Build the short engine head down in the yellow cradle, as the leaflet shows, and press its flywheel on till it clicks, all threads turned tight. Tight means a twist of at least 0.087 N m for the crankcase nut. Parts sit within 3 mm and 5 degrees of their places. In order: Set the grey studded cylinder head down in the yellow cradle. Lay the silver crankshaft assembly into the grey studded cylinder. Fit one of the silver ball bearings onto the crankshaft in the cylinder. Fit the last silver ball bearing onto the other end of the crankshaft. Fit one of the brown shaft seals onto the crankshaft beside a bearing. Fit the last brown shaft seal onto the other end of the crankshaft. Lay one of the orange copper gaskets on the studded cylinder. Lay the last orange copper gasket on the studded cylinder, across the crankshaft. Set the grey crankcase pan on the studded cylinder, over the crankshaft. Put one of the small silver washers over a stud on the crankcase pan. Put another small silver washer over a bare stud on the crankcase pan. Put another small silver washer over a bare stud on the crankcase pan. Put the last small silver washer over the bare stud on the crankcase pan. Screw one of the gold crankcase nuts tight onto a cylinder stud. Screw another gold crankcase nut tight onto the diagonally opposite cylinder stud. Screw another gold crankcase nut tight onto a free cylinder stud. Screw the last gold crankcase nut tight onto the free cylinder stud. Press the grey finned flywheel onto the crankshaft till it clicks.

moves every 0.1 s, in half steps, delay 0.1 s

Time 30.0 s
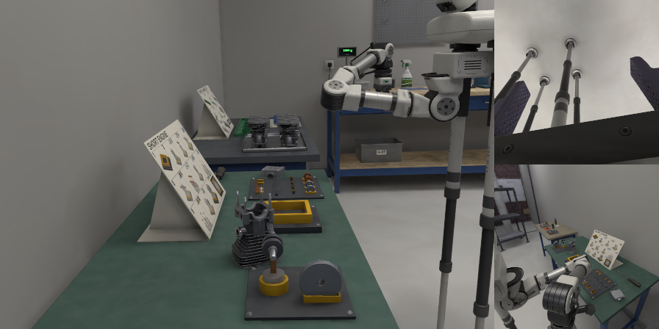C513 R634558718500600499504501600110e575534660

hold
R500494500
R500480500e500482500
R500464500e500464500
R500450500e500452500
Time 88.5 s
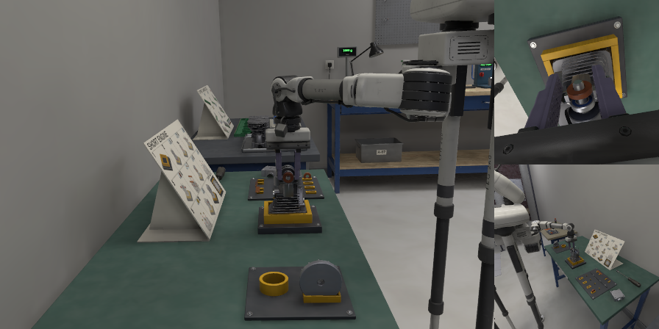C513 R525578543500600500400500504034e586518477

hold
R500500500499500502481
hold
R500500500500500500500
hold
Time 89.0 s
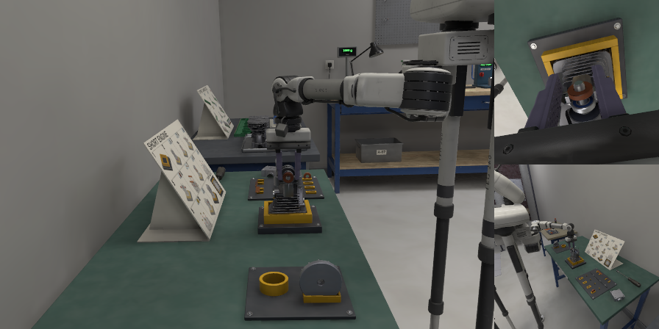C513 R525578543500600500400500504029e586517477

hold
hold
R499500504
R500500510
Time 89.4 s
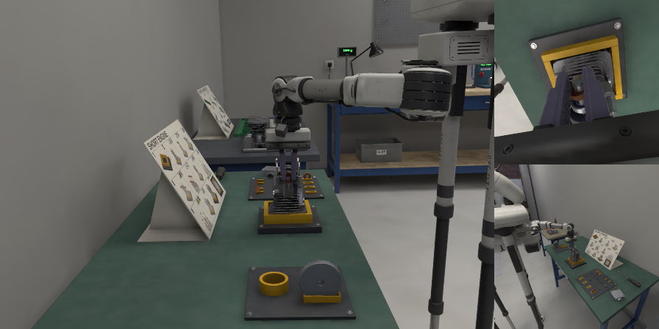C513 R525578543500600500400500504015e586518477

R501500516
R500500517
R500500514
hold
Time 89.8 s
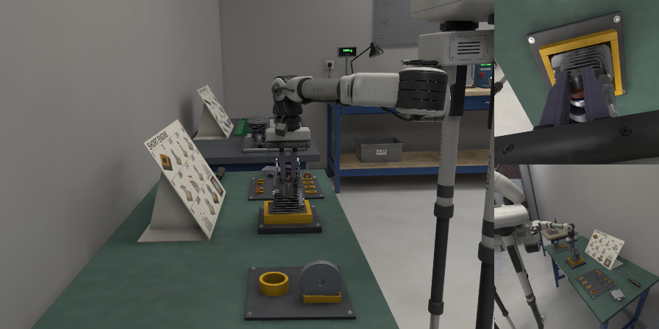C513 R525578546500600500400500504015e584517478

hold
hold
R500492493
R500480486
R501452488
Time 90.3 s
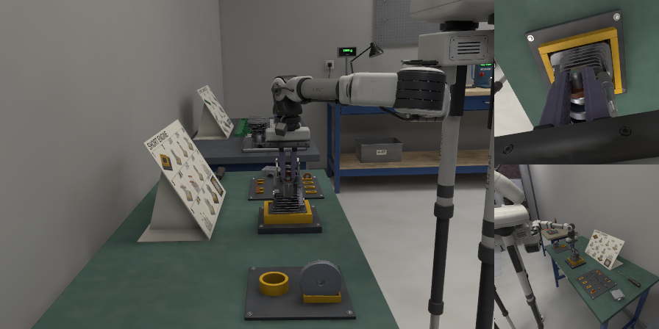C513 R525577547500600500400500504015e584517478

R503430502500500500527
R511438541
R518462580
R524484606
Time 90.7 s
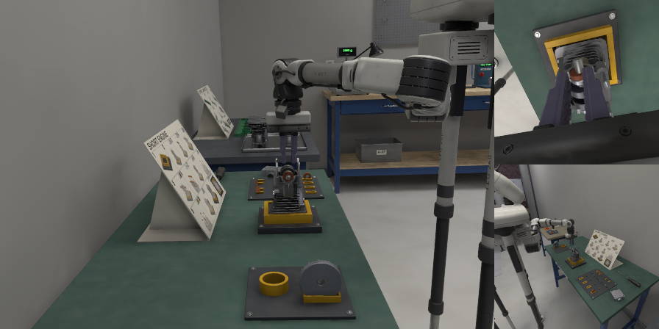C513 R526566548499600500400499504015e584511479

R525496612
R527504613
R526510610
R525520609
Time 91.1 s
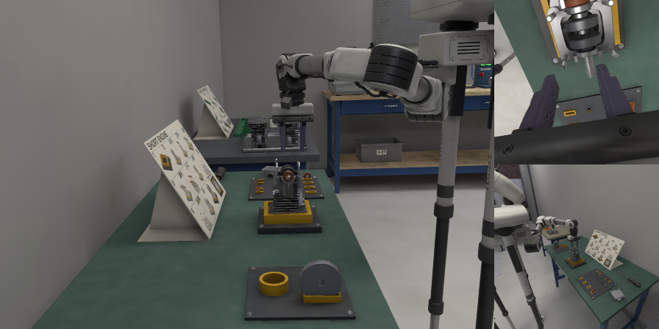C513 R531564569500600499400500504042e570506489

R526532607
R524538606
R525538605
R525538605
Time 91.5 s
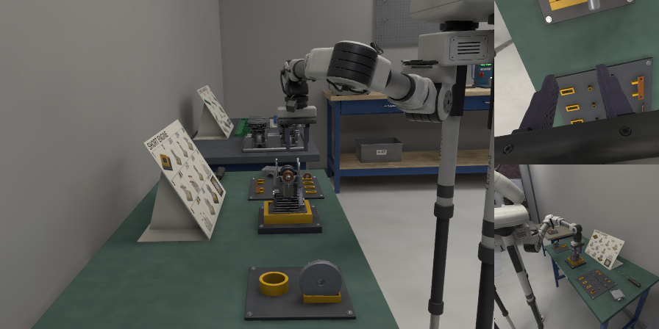C513 R536570591500600499400500504042e554504504

R524538606
R522538605503500499500e441518600
R522538605e447524602
R524538603
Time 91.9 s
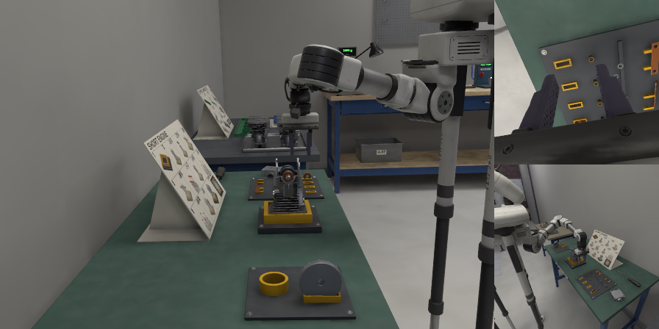C513 R541579615500600499400500504042e538507529

R525538605
R525538605
R525538605
R525538605
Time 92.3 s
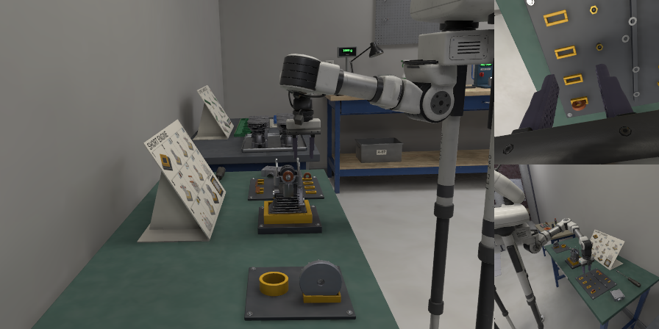C513 R546587636500600499400500504042e531511552

R525538602
R521544590
R515550571
R506546541
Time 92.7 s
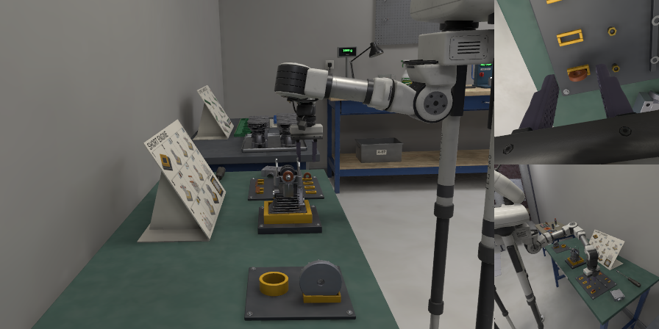C513 R550594654500600499400500504042e530516568

R503534517
R501518503
hold
R499500497
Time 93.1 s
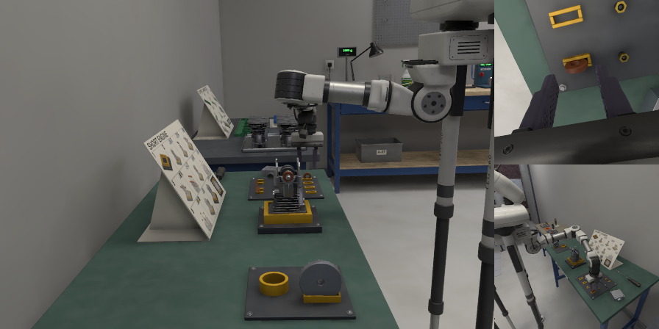C513 R551601659500600500400500504042e531520575

hold
hold
R501506503502500501496
R501514506
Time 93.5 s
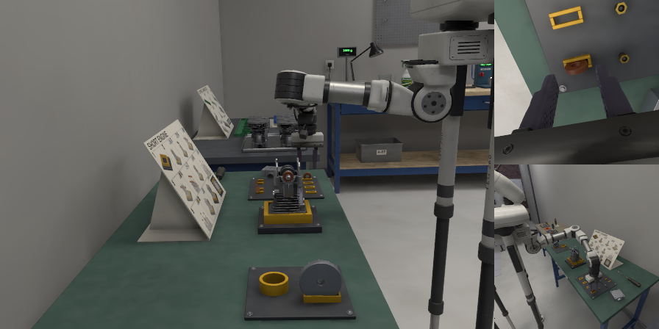C513 R551601659500600500400500504042e530520574

R500526507
R500530507
R499526504
R501518503
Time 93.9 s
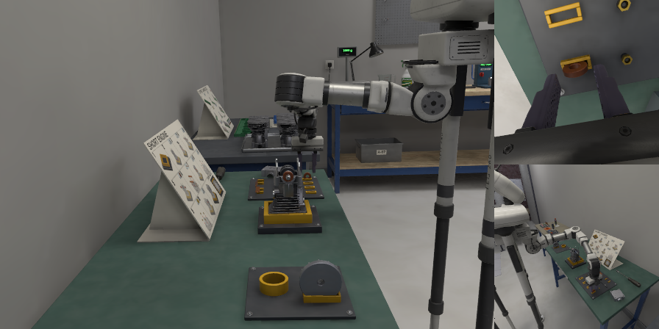C513 R551606660500600500400500504038e530522576

R500510500
hold
hold
R500500500500500500462
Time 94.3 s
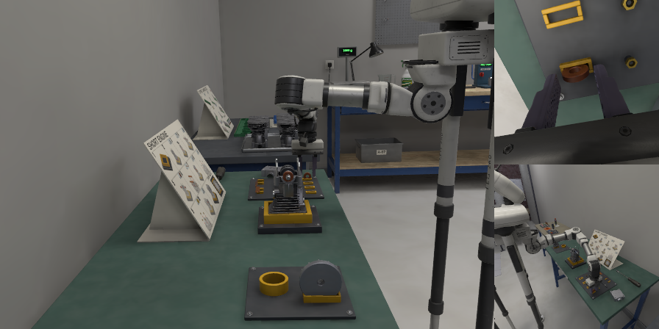C513 R551608661500600500400500504038e530524576

hold
hold
hold
hold
hold
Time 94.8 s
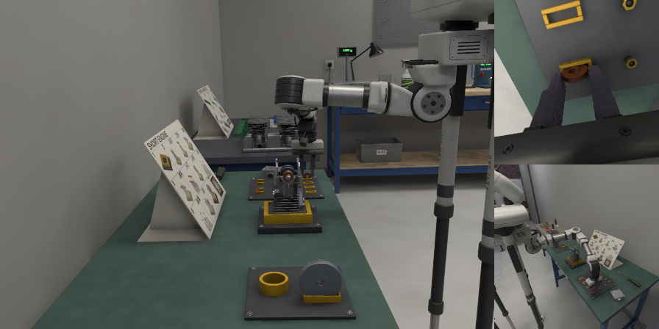C513 R551608661499600500400499504027e530524576

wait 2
R500488500
R499472497
R493454478
R484444455
R473448426
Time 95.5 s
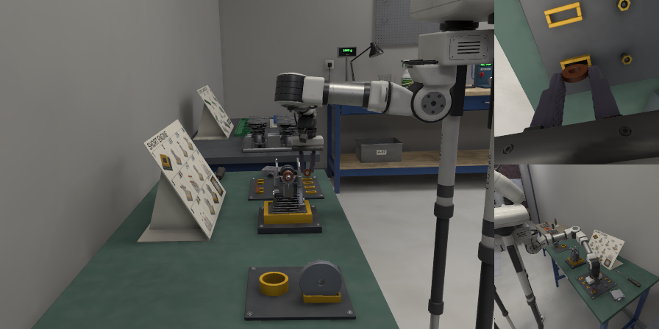C513 R551603659499600500400499504027e530521574

R467458407
R463466395
R463466395
R464466393
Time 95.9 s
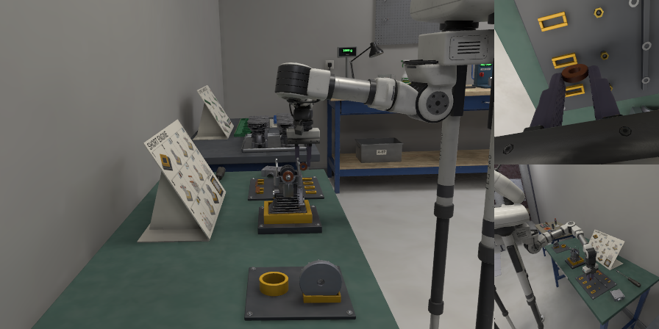C513 R544593639499600501400499504027e531513549

R465466396
R463466395
R463466395e541490395
R463468395e548490395
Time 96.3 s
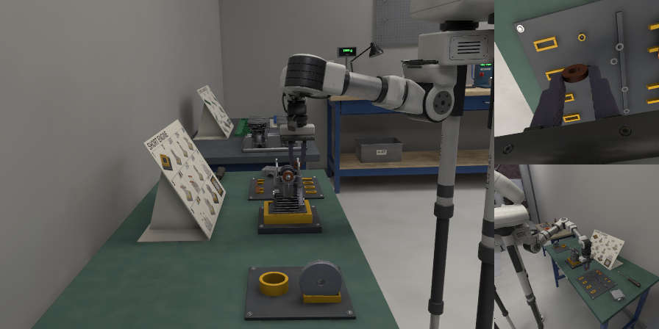C513 R538587621500600501400499504027e536509532

R463468395e554488404
R465468396e559486410
R466470397497500501500e560490415
R475480403
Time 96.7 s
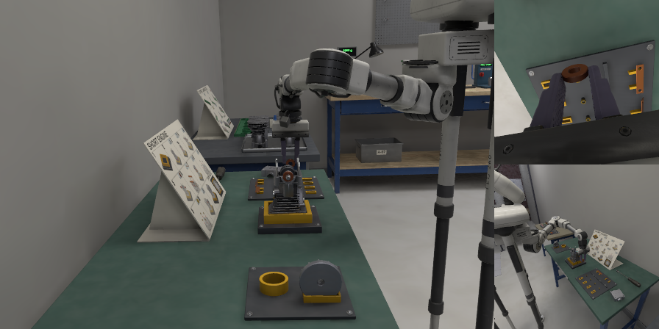C513 R529579597500600501400500504027e550507507

R482492413
R489500434
R493504457
R496504481
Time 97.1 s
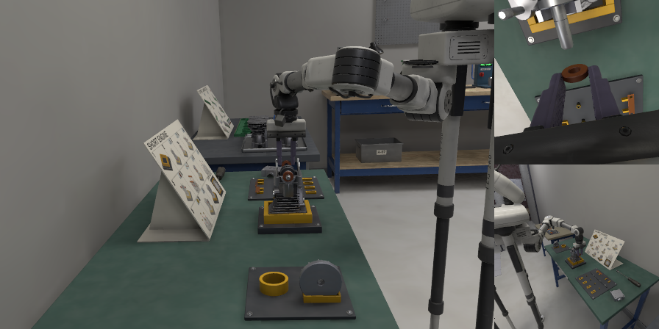C513 R526577581499600501400499504027e559507497

hold
R500500500
hold
hold
R502498494501502498500
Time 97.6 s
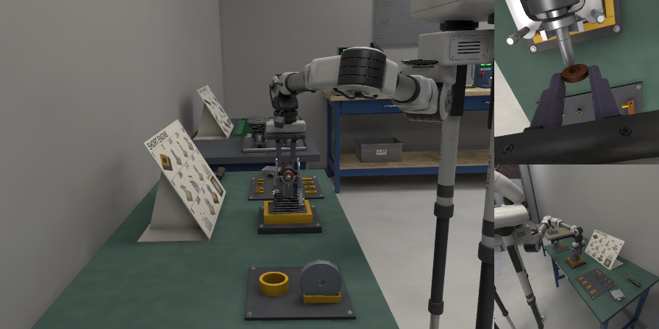C513 R526578579499600500400499504027e560507496

R503498488
R501498484
R500500483
R500500478
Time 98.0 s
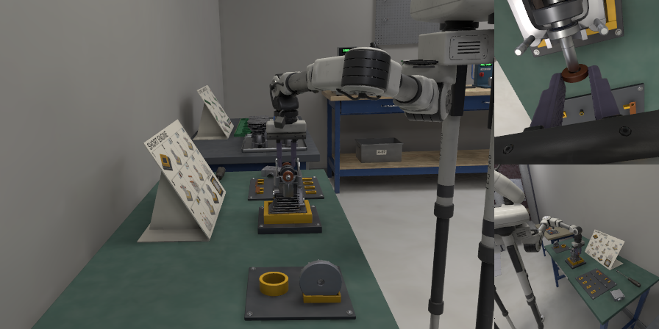C513 R526578577500600501400500505027e562507495

R501500474
R499500473
R499500477
R497500486
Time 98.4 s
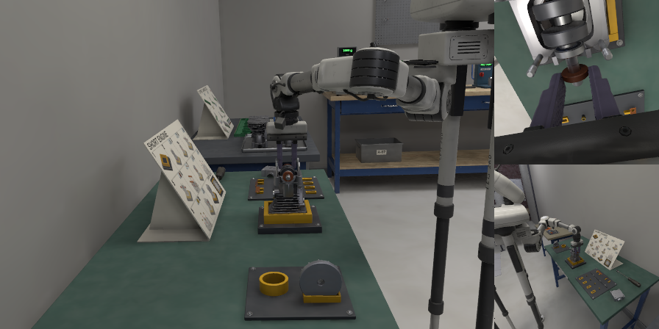C513 R526577572500600501400500505027e565508491

R499500494
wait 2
R500500500502500501510
R500500500502500501507
hold
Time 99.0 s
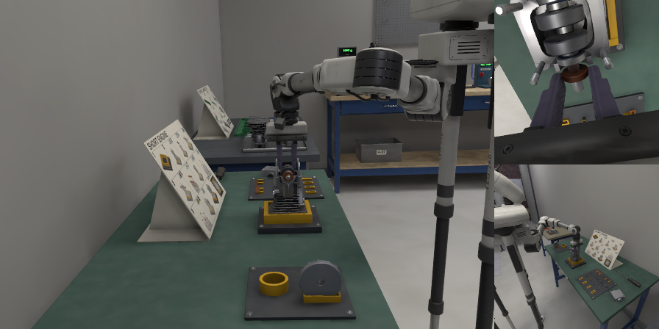C513 R526577571500600501400500505027e567508490

hold
hold
hold
R501500503
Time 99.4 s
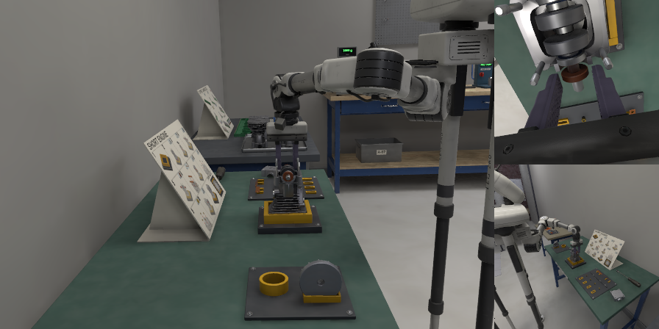C513 R526577571500600502400500505034e567508490

R500500507498500499500
R501500513
R500500514
R500500510
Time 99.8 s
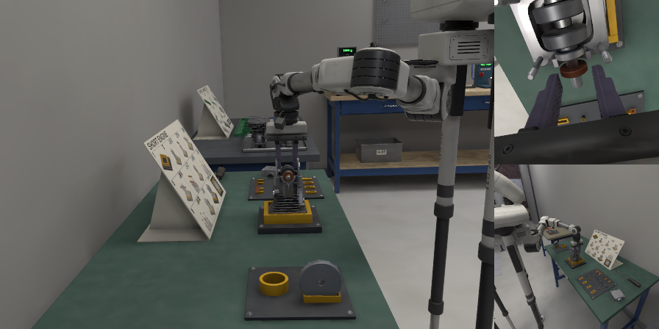C513 R526577573500600501400500505034e566508491

R499500504
hold
R500500500499500502481
hold
hold
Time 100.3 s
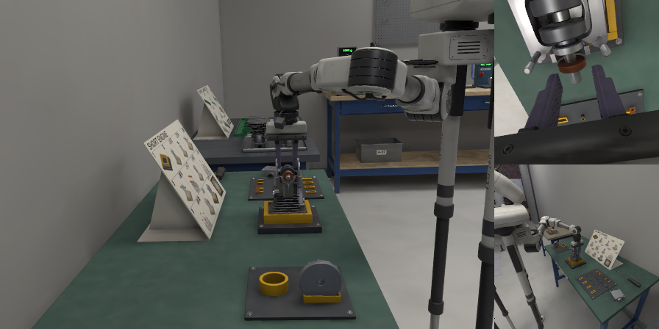C513 R526577573500600500400500505034e564507492

hold
hold
hold
hold
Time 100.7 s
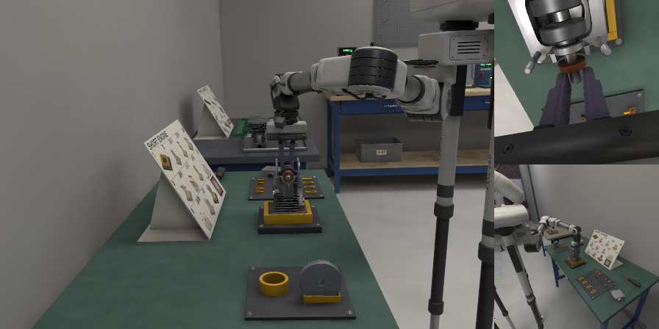C513 R526577573500600500400500505015e564507492

hold
R499500497
R500500490
R499500484
R500500483
R500502486
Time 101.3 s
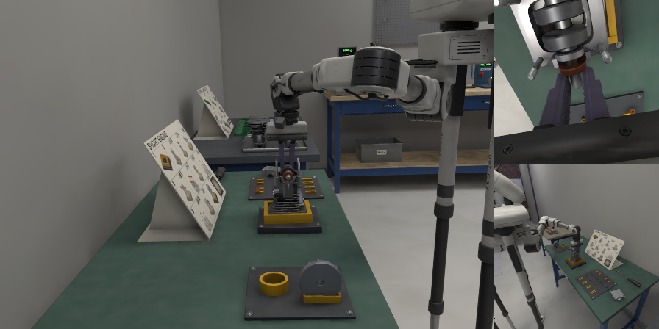C513 R526577571500600500400500505015e566507491

R500500493
hold
hold
hold
R500492507
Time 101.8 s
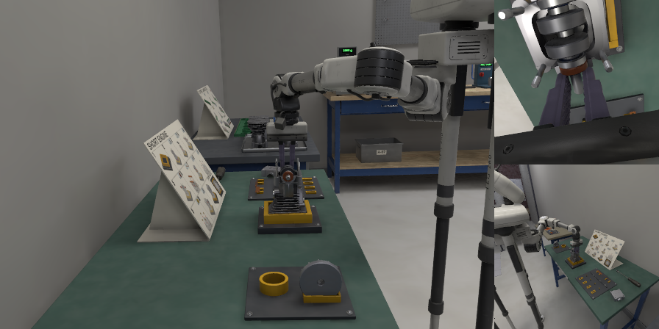C513 R526577570500600500400500505015e567508490

R501480516
R500450517500502500500
R495428521498510499540
R483442549498536499540
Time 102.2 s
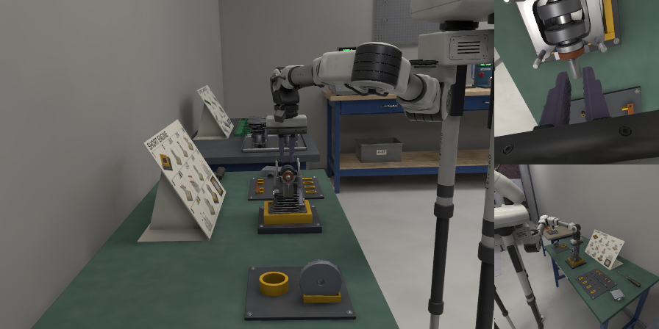C513 R526571573499600500400499506015e566505491

R471478582500564500540
R463520600501580498540
R462546598500580500540
R464562594500578500535
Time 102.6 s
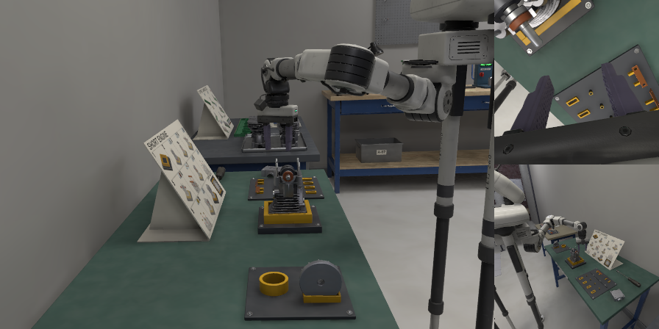C513 R520568588501600500412501548061e555505502

R465566593500576500500
R465566593500576500500
R465566593501576503500
R465566593501576503500
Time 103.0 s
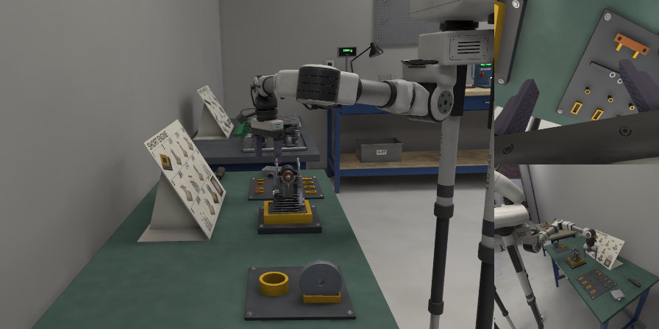C513 R513581607501600500449501586089e540515519

R465566590502574501500
R470568579502564501500
R475568561501550503500
R485556536501530503500
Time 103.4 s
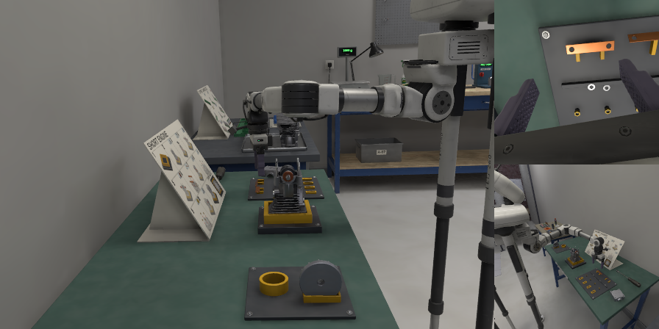C513 R507595624501600500495500600089e532524536

R493540514
R499520502500502500500
hold
hold
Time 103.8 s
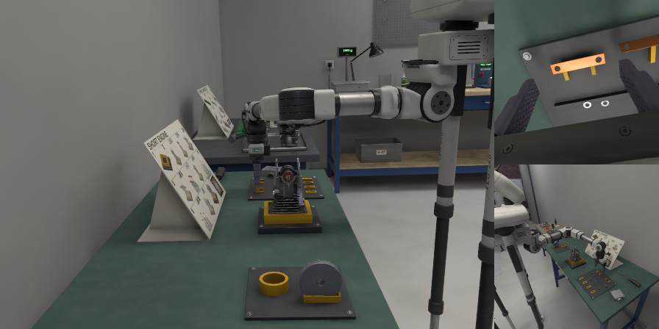C513 R505602627500600500504500600089e531529542

R500510500502500501497
R499522502
R499534502
R497540501
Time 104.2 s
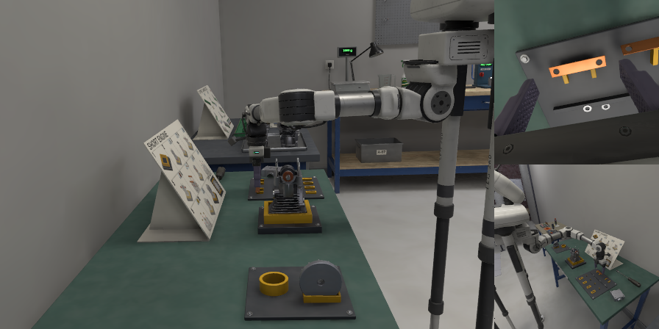C513 R505604628500600500504500600089e531530542

R497536501500500500497
R500524500500500500497
R502510501
hold
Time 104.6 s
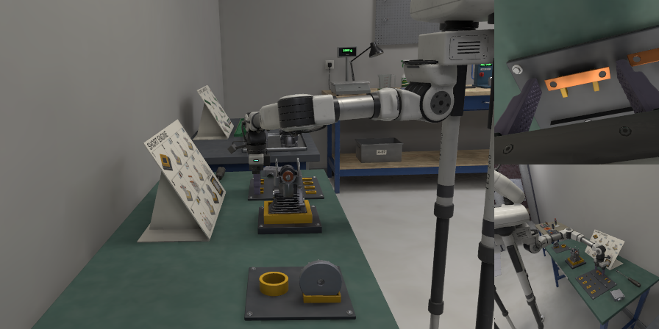C513 R505610628500600500504500600083e530533543

hold
R500500500500500500497
hold
R500500500500500500497
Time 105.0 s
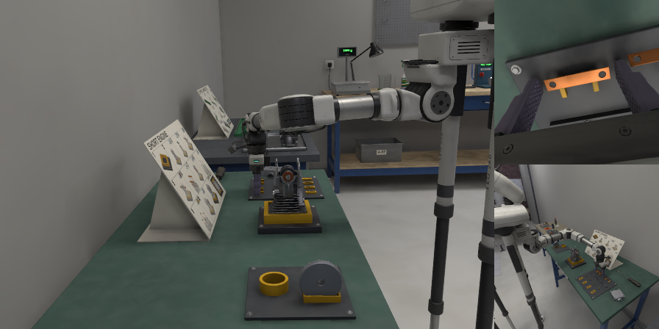C513 R505611628500600500504500600080e530534543

hold
R500500500500500500497
hold
R500500500500500500497
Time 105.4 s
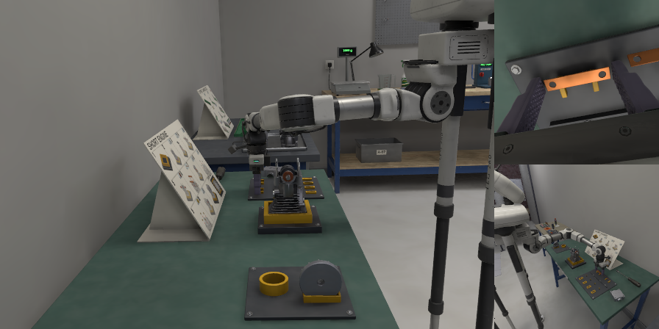C513 R505611628500600500504500600074e530534543

hold
R500500500500500500497
hold
R500500500500500500497
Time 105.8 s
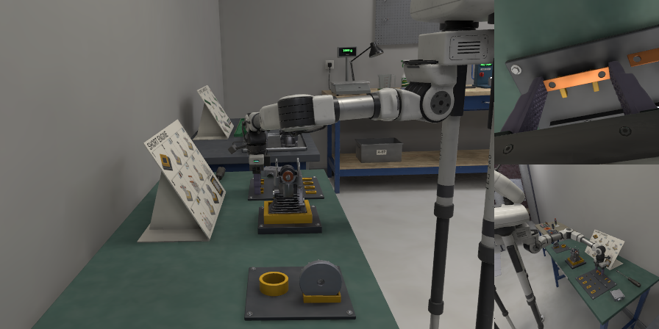C513 R505611628500600500504500600068e530534543

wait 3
R500488500
R501474496
R502450482
R506434463
R510424439
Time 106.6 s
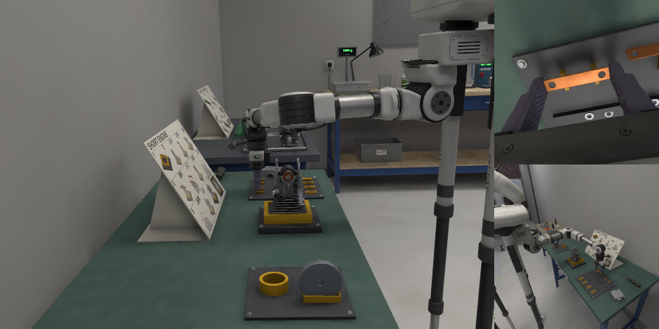C513 R505606626500600500505500600068e531531541

R514426423
R516428414
R517428412e539466415
R517428412
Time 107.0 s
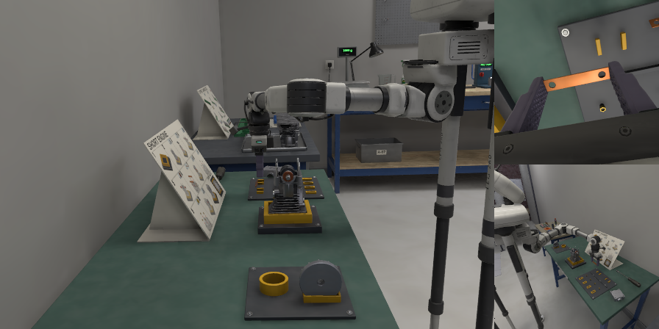C513 R508591612500600501504499600068e536522526

R516428414
R516428414
R517428412
R518432410
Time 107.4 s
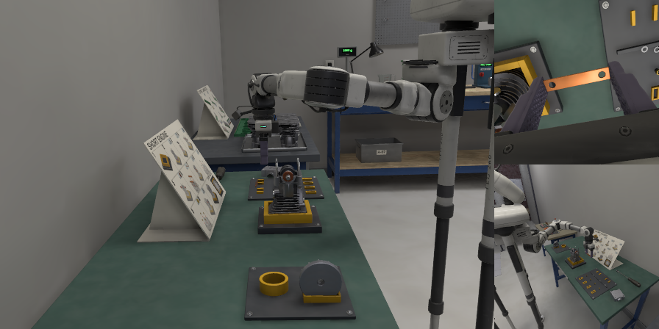C513 R511576595500600501504499600068e545515511

R518438406
R519454399
R519472394
R517492400
